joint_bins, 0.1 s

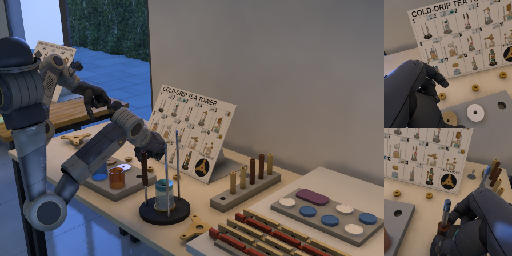R joints 76 17 -71 115 41 -77 15, 450 -157 187, 1 49 -87, 100 2 2, 5, tips 17 31 123, 17 57 125, 6 45 63, -11 43 56, -22 42 51. L joints -59 47 81 123 -16 -95 -16, 461 158 247, 11 -41 -91, -97 -26 0, 45, tips 15 -6 124, 15 -87 126, 6 -43 74, -10 -40 66, -21 -39 60. Torso joints 585. Base. Camera -213 -1317 772, 55 76 -35, 80 -59 -2

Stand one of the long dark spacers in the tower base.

137 116 124 122 123 131 113 0 128 128 128 128 128 128 128 128 128 128 128 128 128 128 128 128 128 128 128 128 128 128 119 128 128 128 128 128 128 128 128 128 128 128 128 128 128 128 128 128 128 128
